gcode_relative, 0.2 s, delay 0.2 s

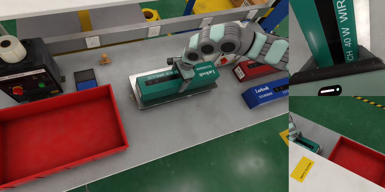R 398 -374 105, 0 0 -100, -1 -100 0, 99. Base. Camera 786 -16 867, -23 -38 -90, -94 32 11

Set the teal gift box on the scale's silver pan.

G91 G1 X0.0 Y0.0 Z0.0 A0.0 B0.0 C0.0 S109.7
